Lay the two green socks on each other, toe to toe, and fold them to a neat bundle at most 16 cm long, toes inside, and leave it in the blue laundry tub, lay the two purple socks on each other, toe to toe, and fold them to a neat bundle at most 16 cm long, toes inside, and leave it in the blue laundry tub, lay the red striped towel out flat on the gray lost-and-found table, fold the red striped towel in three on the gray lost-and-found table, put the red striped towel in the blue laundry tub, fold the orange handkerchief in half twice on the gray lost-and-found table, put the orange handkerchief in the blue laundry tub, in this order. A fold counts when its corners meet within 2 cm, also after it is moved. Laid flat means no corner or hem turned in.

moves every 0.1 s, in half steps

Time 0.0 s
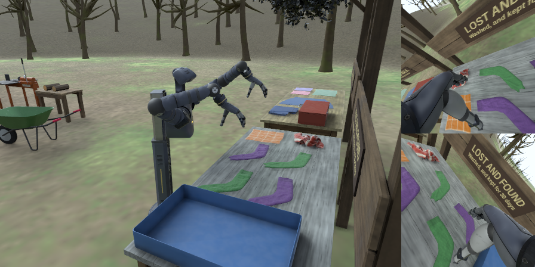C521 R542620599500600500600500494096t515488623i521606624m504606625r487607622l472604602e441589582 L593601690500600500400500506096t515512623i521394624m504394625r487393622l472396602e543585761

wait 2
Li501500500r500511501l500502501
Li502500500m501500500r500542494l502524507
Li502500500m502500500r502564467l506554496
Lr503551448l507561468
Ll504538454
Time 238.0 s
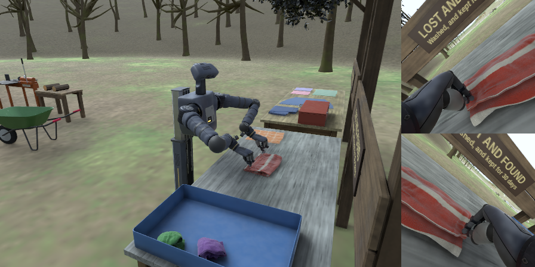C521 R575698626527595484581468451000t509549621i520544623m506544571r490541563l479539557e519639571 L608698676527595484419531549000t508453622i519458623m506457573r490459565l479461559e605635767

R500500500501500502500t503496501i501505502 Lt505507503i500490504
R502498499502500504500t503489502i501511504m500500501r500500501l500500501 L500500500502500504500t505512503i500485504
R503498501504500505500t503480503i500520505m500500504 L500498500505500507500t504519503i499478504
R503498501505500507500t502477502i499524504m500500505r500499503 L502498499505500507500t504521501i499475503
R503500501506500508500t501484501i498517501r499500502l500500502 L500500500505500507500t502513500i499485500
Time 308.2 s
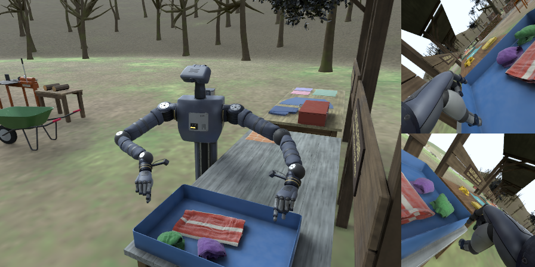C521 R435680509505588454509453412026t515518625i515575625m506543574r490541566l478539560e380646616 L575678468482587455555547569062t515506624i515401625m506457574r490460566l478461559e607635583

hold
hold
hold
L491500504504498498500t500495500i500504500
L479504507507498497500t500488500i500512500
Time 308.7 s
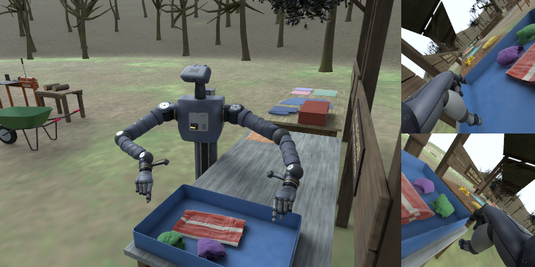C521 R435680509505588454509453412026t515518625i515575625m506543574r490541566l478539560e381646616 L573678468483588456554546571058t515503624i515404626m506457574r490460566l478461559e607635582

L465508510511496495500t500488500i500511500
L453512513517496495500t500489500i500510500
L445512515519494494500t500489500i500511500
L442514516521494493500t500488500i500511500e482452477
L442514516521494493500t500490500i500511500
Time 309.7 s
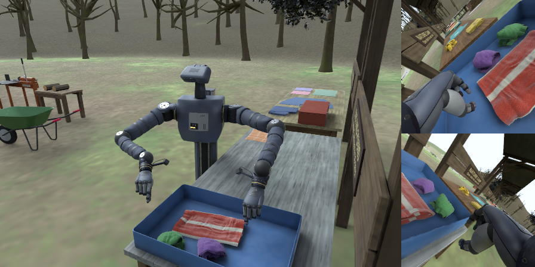C521 R435680509505588454509453412026t515518625i515575625m506543574r490541566l478539560e381646616 L546686477496599488549512586011t515472625i515436626m506457574r490460566l478461559e595618571

L450520515517496495500t502485495i503518494m500500497r500499498l501500498
Re500502500 L460524513514496496500t500498499i500503499m500499500r500499500l501500500e464494481
L472530510508498499500t501490498i501508498m500500498r500500498l501500499
L482532508t501486495i502511495m500500497r500500497l500500498
L492528506t499504502i499493502m500500501r500500501l500500501
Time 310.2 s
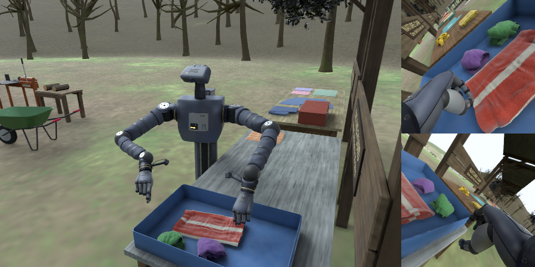C521 R435680509505588454509453412026t515518625i515575625m506543574r490541566l478539560e381646616 L536694481499600499547502588000t516460622i518449622m506456571r490460563l479460557e587619567

L494516502i498489503
L496508502m500500502r500500502l500500502
Lm500500501r500500501
hold
hold
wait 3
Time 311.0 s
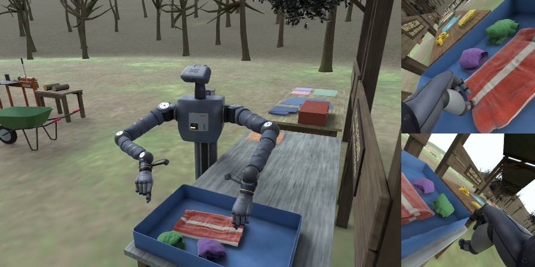C521 R435680509505588454509453412026t515518625i515575625m506543574r490541566l478539560e380646616 L535696481499600498547502588005t515468624i516439625m506456574r490460566l479461559e586620567

L500502500500498500500
L502508499
L500514500500498500500
L500518500
L500520500500496500500
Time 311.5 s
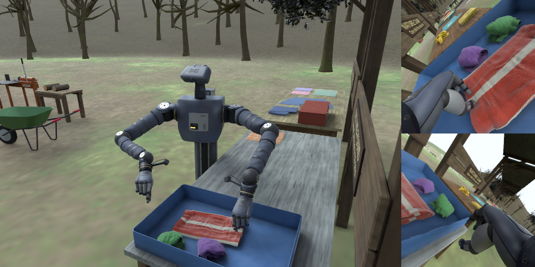C521 R435680509505588454509453412026t515518625i515575625m506543574r490541566l478539560e380646616 L535698481499600498546502589005t515468624i516439625m506456574r490460566l479461559e586621566

L500520500
L500516500500498500500
L500510500t500503500i499497500
L501504502
L503502503t500505500i499496500
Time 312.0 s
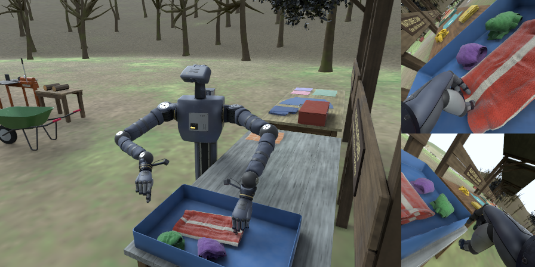C521 R435680509505588454509453412026t515518625i515575625m506543574r490541566l478539560e380646616 L535702481499600498544502590007t515469624i515438625m506456574r490460566l479461559e585623566

L504502505t500506500i499494501
L503502507t500507500i500493501
L503500507t500509500i500492500
L504500505i500493500
L504500505t500510500i499491500
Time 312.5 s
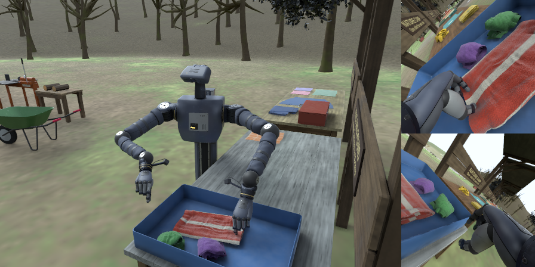C521 R435680509505588453509453412026t515518625i515575625m506543574r490541566l478539560e381646617 L536702482499600498544502590019t515477624i515429625m506456574r490460566l479461559e586622567

L502502506t500510500i500491500
L502500506t500510500i500492499
L502500506t500510500i500492499
L502500506t500509500
L502502506t500509500i500493500
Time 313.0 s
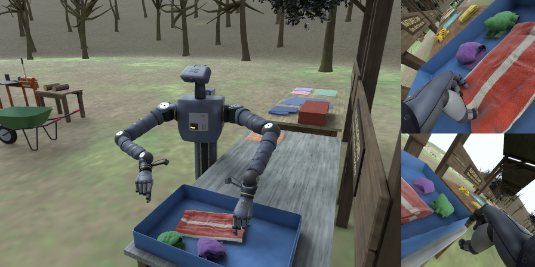C521 R435680509505588454509453412026t515518625i515575625m506543574r490541566l478539560e380646616 L537702484499600498544502590037t515489624i515418624m506456574r490460566l479461559e588622567

L502502506
L502500506t500507500i500495500e503492501
L503500507t500505500e502490499
L502500506t499506500i500496501
L504500505t499504500
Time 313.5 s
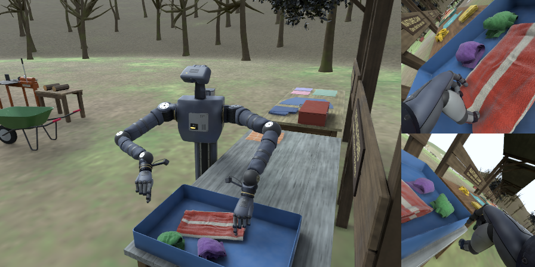C521 R435680509505588454509453412026t515518625i515575625m506543574r490541566l478539560e380646616 L537702485499600498544502590047t515496624i515411625m506456574r490460566l479461559e589620568

L504500505t499505500i500496501
L502502506i500497500
L502502506t500496500i500503500
L502500504t501484500i501514500m500500498r500500498l500500498
L501500502t502473498i502526498m500500497r500500497
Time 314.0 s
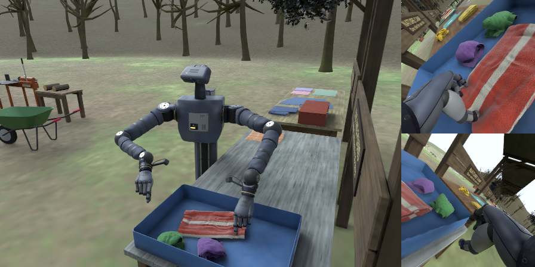C521 R435680509505588453509453412026t515518625i515575625m506543574r490541566l478539560e380646616 L538702486499600498544502590037t515489624i515417626m506456573r490460565l478460558e590620568

Lt502471496i502528496m500500497l501500497
Lt501480497i501518497m500500497r500500497
Lt500491499i500507499m500500497r500500497l501499498
Lt499498501i499501501m500500497r500500497l501499498
Lt499499501m500500497r500500497l500500498
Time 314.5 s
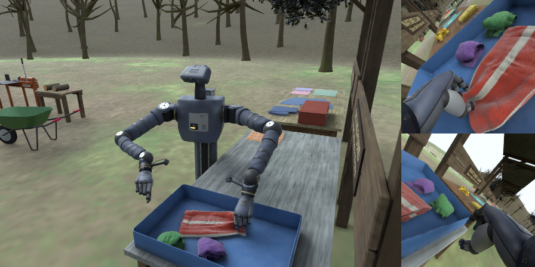C521 R435680509505588453509453412026t515518625i515575625m506543574r490541566l478539560e380646616 L538702486499600498544502590008t516469623i516436624m506456568r490460561l479460555e590620568

Lt499500500i499500500m500500497r500500497l500500498
Lt500499500i500501500m500500497r500499498
L500498500t500500501m500500499
L500494500t500501501i500500501m500500502r500499501l500500501
L500490500m500500504r500500503l500500502
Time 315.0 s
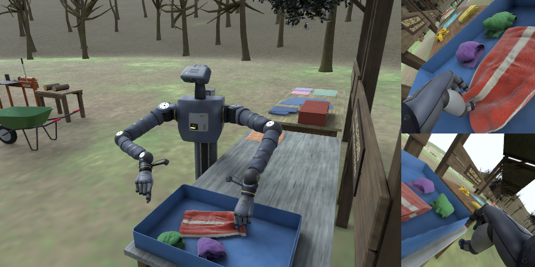C521 R435680509505588454509453412026t515518625i515575625m506543574r490541566l478539560e380646616 L538701486499600499544502590010t516470624i515434625m506456567r490459559l479460554e590619568

L499482498m500500504l500501503
L500476496t500499500m500500503r500500503
L500472496m500500503l501501502
L503468497r500500502
L508462494l500500501
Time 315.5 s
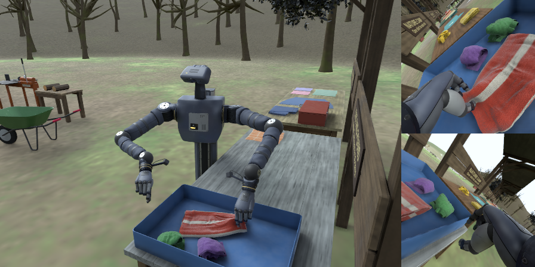C521 R435680509505588454509453412026t515518625i515575625m506543574r490541566l478539560e380646616 L538694485499600498544502590010t516471624i515434626m506457571r491459563l479461557e591617569

L513458490m500500501l500500501
L521460487496502500500r499500501
L533468481489504500500m500500501
L546476476484508503500e527502517
L557484471478512505500e532516519
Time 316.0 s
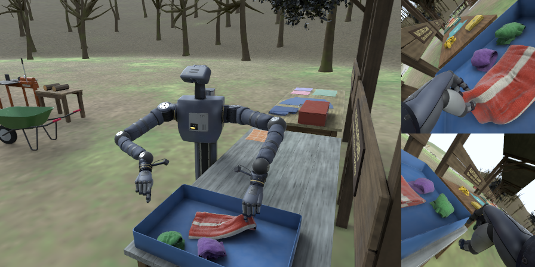C521 R435680509505588454509453412026t515518625i515575625m506543574r490541566l478539560e380646616 L547685480497599489548511587010t516471624i515434626m506457572r490459564l479461558e596615572

L561490470474514505500l500500501
L563494469472514505500
L561494470474514505500
L554494475477512503500
L538496482484508503500
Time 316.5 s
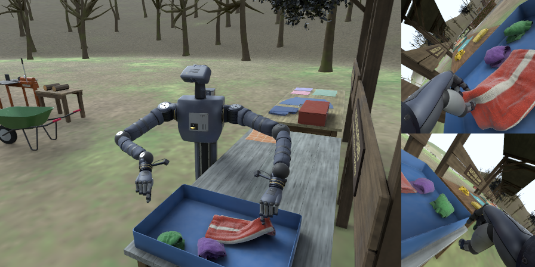C521 R435680509505588454509453412026t515518625i515575625m506543574r490541566l478539560e380646616 L563683471491594467557532576010t516470624i515434626m506457572r490459564l478461559e604627578

L519498490490504502500
L506498498496502500500
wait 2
L500500500
hold
L499502498
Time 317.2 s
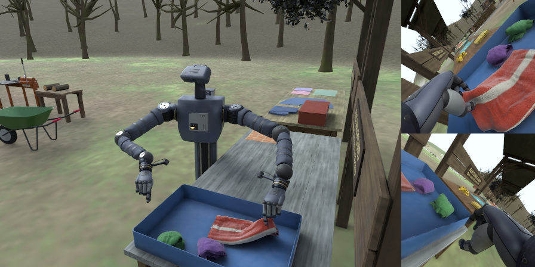C521 R435680509505588454509453412026t515518625i515575625m506543574r490541566l478539560e380646616 L565683470490593465558534574010t516470624i515434626m506457572r490459564l478461559e604629579

L500506496501498497500
L502512488499494494500
L506520482501490491500
L508526479502488488500
L505528476502488488500
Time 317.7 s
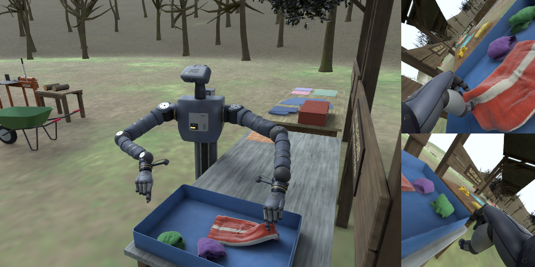C521 R435680509505588454509453412026t515518625i515575625m506543574r490541566l478539560e380646616 L566687467498594465555530578010t516470624i515434626m506457572r490459564l478461559e600629575

L506526478500488489500
L506526482502488488500e469488478
L505526485502488490500e467486479
L503524486503488492500
L502524488503488492500
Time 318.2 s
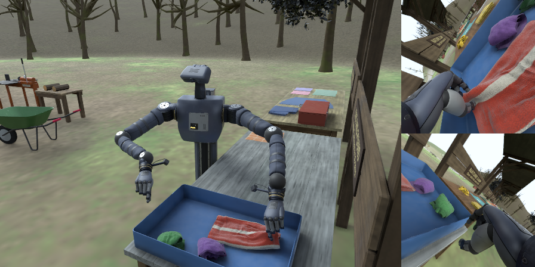C521 R435680509505588453509453412026t515518625i515575625m506543574r490541566l478539560e381646617 L568695462511594468548523584010t516470624i515434626m506457572r490459564l478461559e591627570

L502522490502488490500
L502518490501492493500
L501512493502494495500
L503508497
hold
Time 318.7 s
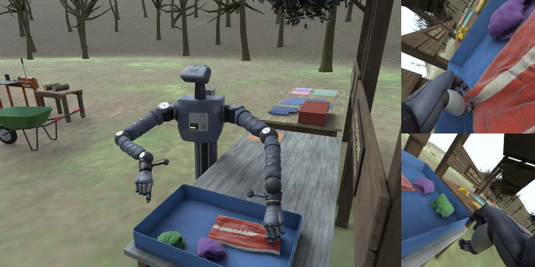C521 R435680509505588454509453412026t515518625i515575625m506543574r490541566l478539560e381646616 L568699460518594471543519588010t516470624i515434626m506457572r490459564l478461559e585627566

hold
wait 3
Lt499500500i499500500r500500501
Lt499511502i499490502m500500501
Lt499530501i499473501
Lt500537499i499465498m500500502r500500501l501500501
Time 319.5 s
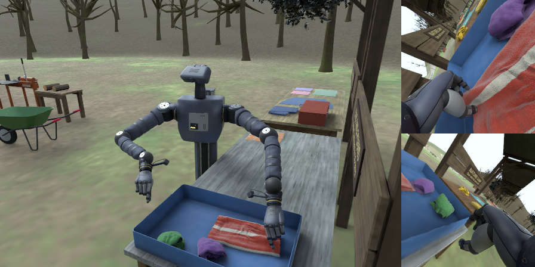C521 R435680509505588454509453412026t515518625i515575625m506543574r490541566l478539560e381646616 L569699460518594471543519588037t514489626i514416628m507457573r490459565l478461559e585628567

Lt501531497i501471496
hold
hold
Lt500503499i500499500
Lt500502499
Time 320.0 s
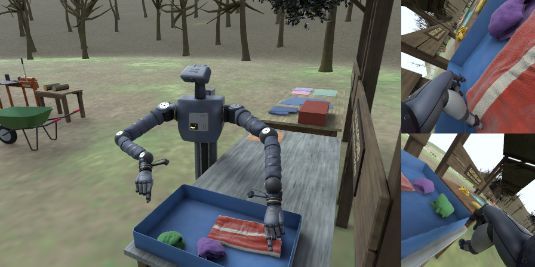C521 R435680509505588454509453412026t515518625i515575625m506543574r490541566l478539560e381646617 L569699460518594471543519588071t515512623i515395624m507457575r490459566l479461560e585628567

Lt500502499
Lt500501500
Lt500499500
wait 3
L497498499
hold
L498496496
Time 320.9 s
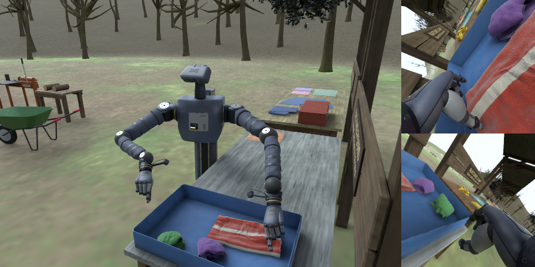C521 R435680509505588454509453412026t515518625i515575625m506543574r490541566l478539560e381646616 L568699460518594471543519588070t515512623i515396624m507457575r490459566l479461560e585628566

L498496496
L497496499
L499496498
L499496498
L499498498
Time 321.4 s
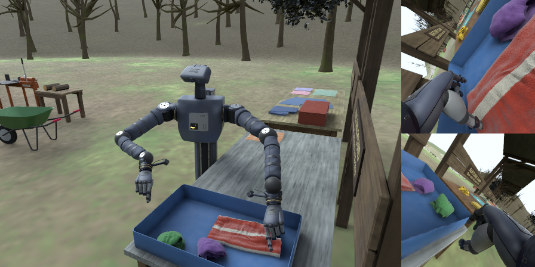C521 R435680509505588454509453412026t515518625i515575625m506543574r490541566l478539560e381646616 L568698459518594471543519588070t515512623i515396624m507457575r490459566l479461560e584628566

L499496498
L499496498
L498496496
hold
L497498499
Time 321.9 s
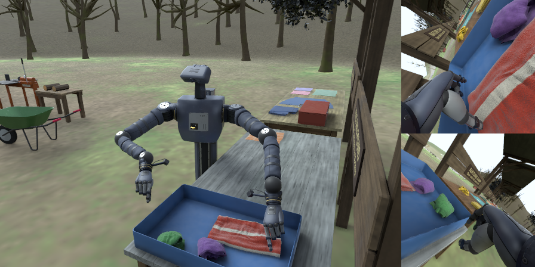C521 R435680509505588454509453412026t515518625i515575625m506543574r490541566l478539560e381646617 L568697458518594471543519588070t515512623i515396624m507457575r490459566l479461560e583628566

hold
L500498500
hold
hold
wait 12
L498494501
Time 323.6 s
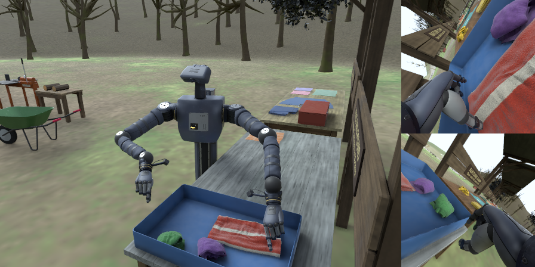C521 R435680509505588454509453412026t515518625i515575625m506543574r490541566l478539560e381646616 L567697458518594471543519588070t515512623i515396624m507457575r490459566l479461560e583628566

L497486503
L493474505
L490466507t500490502i500504501
L479468511503500503500t500489502i500512501
L467474519506498504500t500490502i500511501
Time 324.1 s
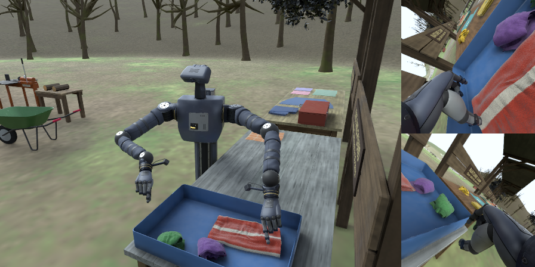C521 R435680509505588453509453412026t515518625i515575625m506543574r490541566l478539560e381646616 L564690460517595472543518588057t515503624i515405626m507457575r490459566l479461560e586621566

L451486527511498506500t500494500
L436492534515498509500t500496500
L428498539515498511500t500499500i500499500
L426500540515498511500t500494500i500507500m500500499r500500499l500500499
L428500539517498510500t500499500i500501500r500501500l500500499
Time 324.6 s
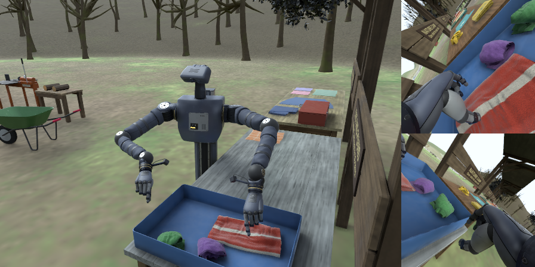C521 R435680509505588454509453412026t515518625i515575625m506543574r490541566l478539560e381646616 L545689470509599485540510591047t515496625i515411626m507457574r490459566l479461559e585615566

L428500539518498512500t500493500i500505500r500500499
L428502539516498513500t500502500i500497500r500500501l500500501
L433504537513498510500m500500501l500500501
L443510531509498507500e482494494
L452516525509500505500e480498493
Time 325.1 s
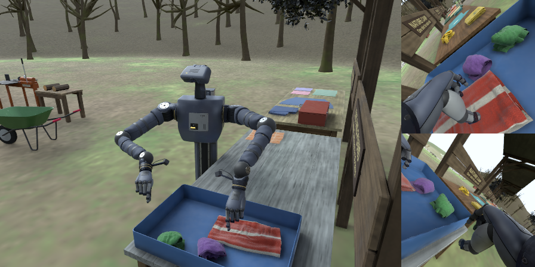C521 R435680509505588454509453412026t515518625i515575625m506543574r490541566l478539560e381646616 L527690480500600498537502593049t516497625i515409626m507457575r490460566l478461560e581613564

L463522520e482504493
L472522516e487506495
L483518512e490500498
L490512507e492502497
L493504503
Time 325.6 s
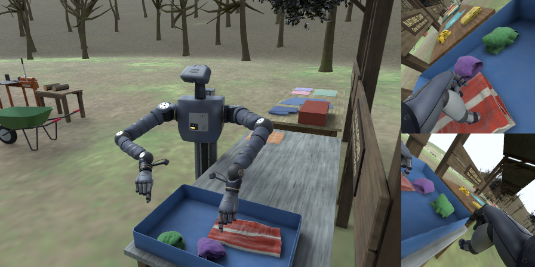C521 R435680509505588454509453412026t515518625i515575625m506543574r490541566l478539560e380646616 L521695484500600499538501593049t516497625i515409626m507457575r490460566l478461560e577614563

hold
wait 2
L500504500
L500510500
L498516501
L498518501
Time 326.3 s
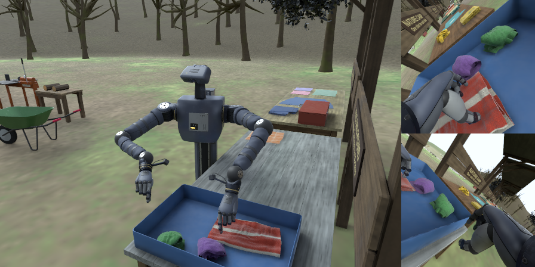C521 R435680509505588454509453412026t515518625i515575625m506543574r490541566l478539560e380646616 L521697484500600499538501593049t516497625i515409626m507457575r490460566l478461560e576615563

L500522500
L500522500
L500516500
L498510501
L493506505
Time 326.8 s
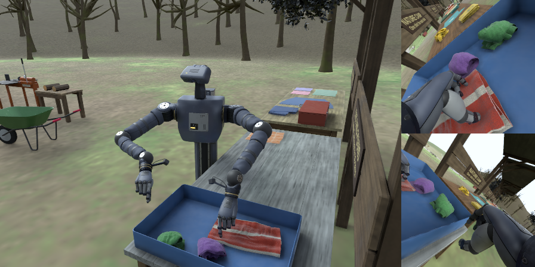C521 R435680509505588454509453412026t515518625i515575625m506543574r490541566l478539560e380646616 L520702484500600499538501593049t515498625i515409626m507457575r490460566l478461560e575618562

L489502509t500495500i500504500m500500499r500500499l501500499
Re500500500 L480500515t500489500i500510500m500500497r500500497l501500497e503506501
L473502518t500487500i500512500
L469502520t500491500m500500497r500500497l501500497
L467500520t501494499i501506499m500500497r500500497l501500497
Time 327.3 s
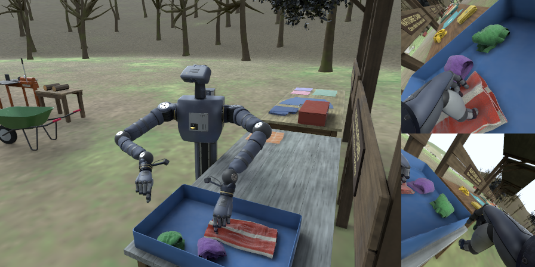C521 R435680509505588454509453412026t515518625i515575625m506543574r490541566l478539560e380646616 L515702488500600499538501593033t514486625i515420626m507457572r490460563l479461557e575619562

L466500521t501495499i501504499m500500497
L465500519m500500497r500500497l500499498
L465500519500502500500r500499499
L465500519500504500500m500499500r500499500l500499501
L465502519500504500500m500500502r500499502l500500502
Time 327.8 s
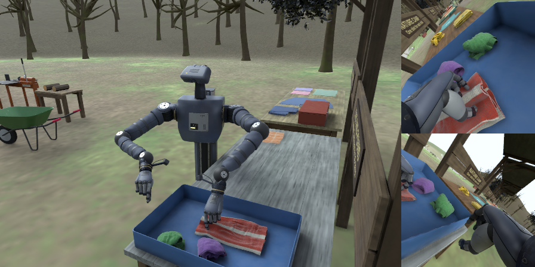C521 R435680509505588454509453412026t515518625i515575625m506543574r490541566l478539560e380646616 L505702493500600499539501592027t515482624i516423625m507456568r490459560l479460554e571618561

L465502519500504500500t500500501r500500502
L464500518500504500500m500500502r500500502l500501502e481494495
L464500518500504500500i499500500m500500502
L465500519500504500500r500500501
L465502519500504500500i500501501m500500502r500500501l501500501
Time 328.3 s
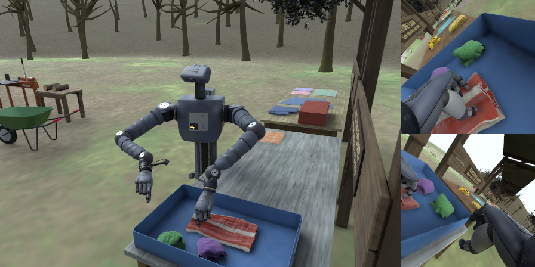C521 R435680509505588453509453412026t515518625i515575625m506543574r490541566l478539560e381646616 L496702498500600499542501591027t514482625i515423625m507456571r490459563l478461557e566618560

L466500517500504500500
L469500515500504500500r500500501
L475500513t501499500i500502500
L484500509500502500500
L493494503t501498500
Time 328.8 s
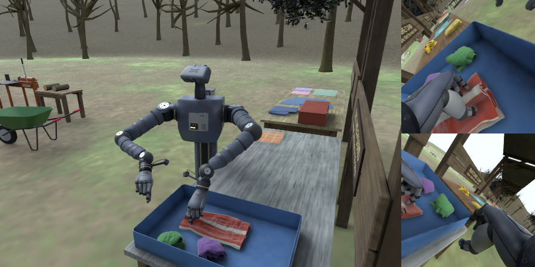C521 R435680509505588454509453412026t515518625i515575625m506543574r490541566l478539560e381646616 L488702502500600499545501589026t515482625i515425626m507456572r490459564l479461558e562619560

L498486501l500500501
L500474500e503478501
L502468499t500499500i500501500
L500472500t500508500i500493500m500500502r500500502l500500501
L500482500t500516500i500485500
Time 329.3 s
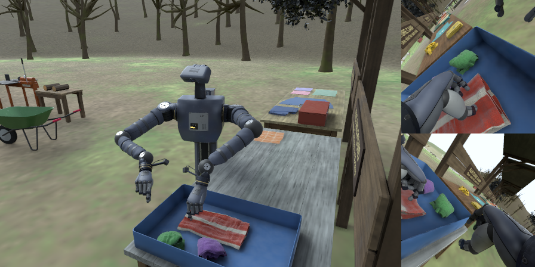C521 R435680509505588453509453412026t515518625i515575625m506543574r490541566l478539560e381646617 L487696502500600499545501589026t515481625i515424626m507456573r490459565l479461559e563614560

L500492500t500516500i500484500
hold
hold
Lt500502500
L502498499t500496500i500503500
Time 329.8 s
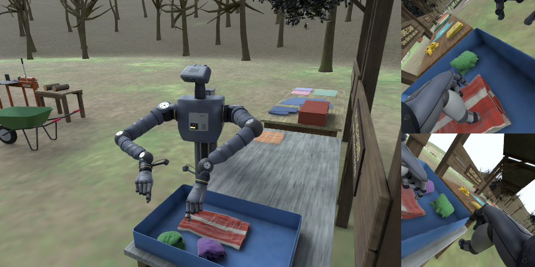C521 R435680509505588454509453412026t515518625i515575625m506543574r490541566l478539560e381646617 L487695502500600499545501589050t515497625i515409626m507456574r490459566l479461560e563614560

L511492495497502499500t500489500i500511500
L521484489497504497500
L536474482493506494500t500490500i500510500
L550464474491508493500t500491500i500510500
L561460470490510491500t500497499i500505499r500500499e538468512
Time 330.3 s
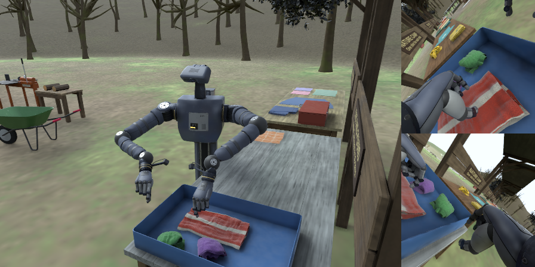C521 R435680509505588454509453412026t515518625i515575625m506543574r490541566l478539560e381646617 L497688497504600493550504586027t515483625i515424626m507456574r490459566l479461560e569611561

L567460467489512489500t501484497i502517497m500500497r500500497l500500498
L572466465487514490500t500497500i500502500m499500500r500501500l501500500
L578476464485514491500t501491499i501511499m500500499r500500499l500500499
L586486463483516490500t499505501i499494501m500500502r500500502l500500501e548496516
L589492460481518491500m500500501e555506522
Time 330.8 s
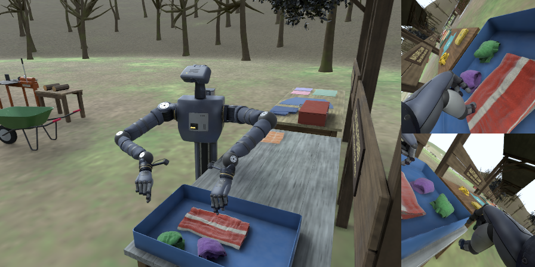C521 R435680509505588453509453412026t515518625i515575625m506543574r490541566l478539560e380646616 L519681486512597478563510577017t515476624i516432625m506456574r490460566l479461559e582606566

L591492459482518493500e558520523
L592494461482518493500e551518522
L592494461482518493500
L592494461482518493500
L589494460481518491500
